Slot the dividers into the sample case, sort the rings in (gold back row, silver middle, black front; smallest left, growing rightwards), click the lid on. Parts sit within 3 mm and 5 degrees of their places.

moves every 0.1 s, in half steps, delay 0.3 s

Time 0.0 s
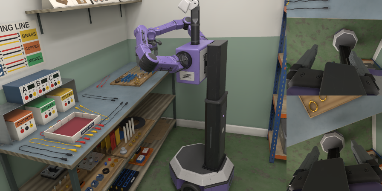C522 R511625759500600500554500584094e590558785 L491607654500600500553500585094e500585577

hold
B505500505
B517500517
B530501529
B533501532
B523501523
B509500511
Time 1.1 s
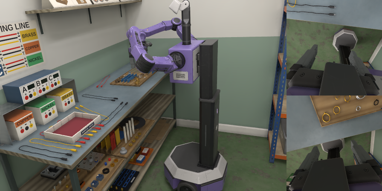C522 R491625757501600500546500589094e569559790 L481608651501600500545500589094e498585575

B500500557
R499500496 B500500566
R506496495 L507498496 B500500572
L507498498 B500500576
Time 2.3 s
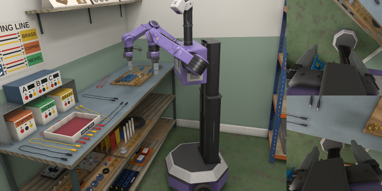C522 R465625699500600500495500600094e515558766 L510607602500600500495500600094e562585545

R499500504 L499500502 B500500523
B499500511
L497500503 B494500508
R501500504 B482500517
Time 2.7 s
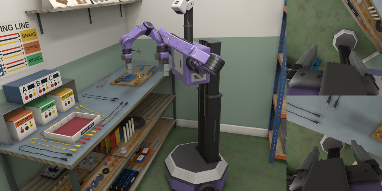C522 R464624680500600500480500598094e503558755 L522607592500600500479500598094e581585543

R504498501 B468499531
L513496500 B455498544
B446498552
R509496499 B441497556
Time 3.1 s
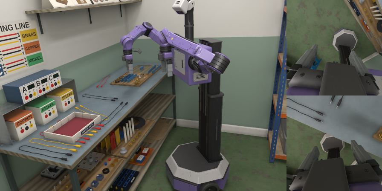C522 R465625678501600500477500597094e503558753 L526608591501600500476500597094e589585544

L501498502 B440497558
B444497554
B451498545
B462499535
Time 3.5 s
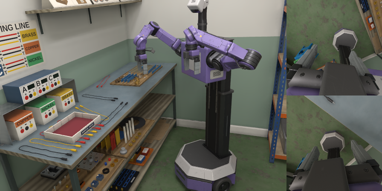C522 R489624666500600500463500593094e514558746 L562607589500600500462500593094e629585552

B476499522
R491504501 B490500510
L488502498
hold
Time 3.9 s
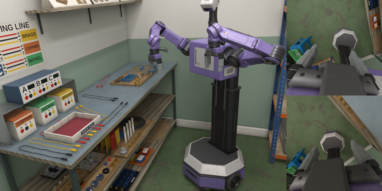C522 R514624659499600500449500586094e525558741 L598607594499600500449500586094e667585565

hold
hold
hold
hold
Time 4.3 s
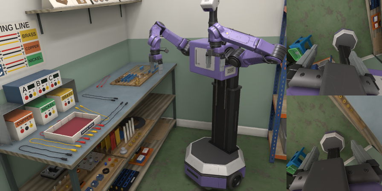C522 R513625658500600500449500586094e526558741 L598607594500600500448500586094e671585567

hold
hold
R498502501499502502500
R493506502501504504500
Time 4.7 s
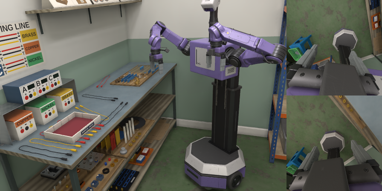C522 R514624658500600500449500586094e526558741 L598607594500600500448500586094e671584567

R483514501501508509500
R470522501502512515500e506492494
R459530504500516521500e509488492
R447536509500522527500e511486491
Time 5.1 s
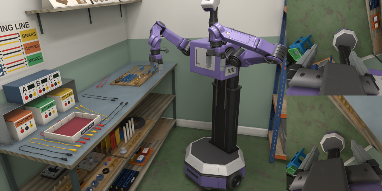C522 R513625658499600500449500586094e526559741 L598607594500600500448500586094e671584567

R438542512499526531500e512486489
R428544516497528537500e515484486
R419544519494528540500e517480484
R411544525491530543500e520478483
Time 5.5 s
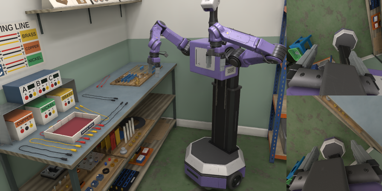C522 R506630659487599501459494591094e527557740 L598607594500600500448500586094e671584567

R405540530489530545500e522476484
R403538537484528545500e524476482
R403532546480526544500e529474482
R405528553477524541500e531470482
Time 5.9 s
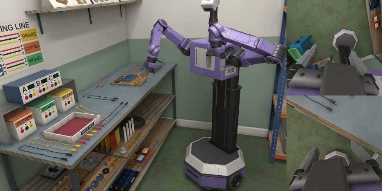C522 R495637662469595502474490596094e530554737 L598607594500600500448500586094e671584567

R410522562474522538500e535468481
R420518572472520531500e537468480
R429514583470518524500e541468481
R442510595468518515500e545468482
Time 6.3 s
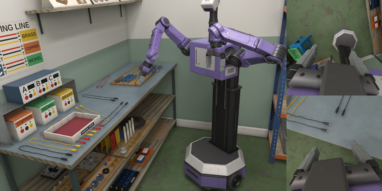C522 R477643669445583499493497600094e534550734 L598607594500600500448500586094e671584567

R456508610469520505500e548468481
R472506625470524497500e551468482
R488502636470532489500e551470484
R493494640467544486500e546474485
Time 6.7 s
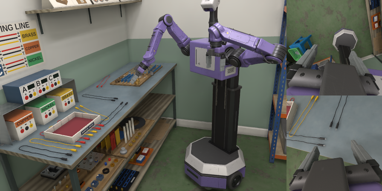C522 R465646682434574492503514599094e540545731 L598607594500600500448500586094e671584567

R493484634462558486500e540480485
R488478628459568490500e532484485
R490472622457576491500
R491470625458580494500
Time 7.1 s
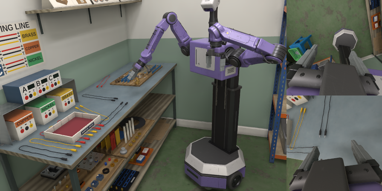C522 R462646704436576490522531593094e548541729 L598607594500600500448500586094e671584567

R493476646455584489500e511494497
R496498685458580479500e483506522
R505524723459572469500e454518549
R525544748465564462500
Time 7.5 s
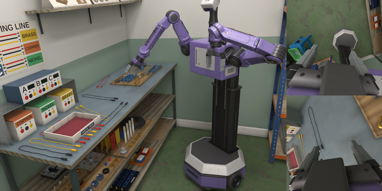C522 R461642724438578498558548566094e553538728 L598607594500600500448500586094e671584567

R548548753470556460500
R572542744476554461500e439542569
R595532732479550464500e446544567
R611522713483548468500e452544561
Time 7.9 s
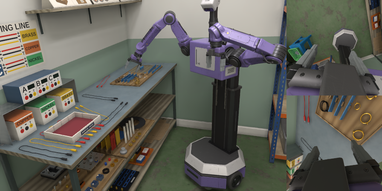C522 R461645759452588502585546526094e548540734 L598607594500600500448500586094e671585567

R618512695487544469500e459542559
R623504673490540470500e467540555
R623496652492536472500e472538550
R621490631494532473500e476536545
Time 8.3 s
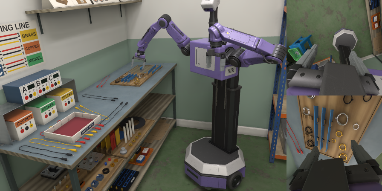C522 R474650793470595501595531498094e538547746 L598607594500600500448500586094e671585567

R611484609497528476500e480532538
R600482589498524479500e484528533
R585482570499520481500e488524526
R572484553498516485500e491520522
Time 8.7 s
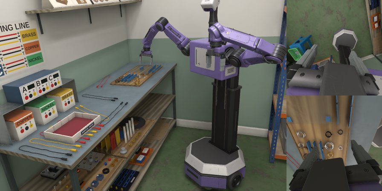C522 R496649822487599500596512474094e534553755 L598607594500600500448500586094e671585567

R553486539499512489500e493514515
R536490526500506492500
hold
hold
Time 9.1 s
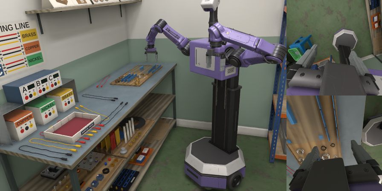C522 R508647833497600500593503464094e532557760 L598607594500600500448500586094e671585567

R502500501
hold
hold
R500526500500502500460
R500552500500502500460
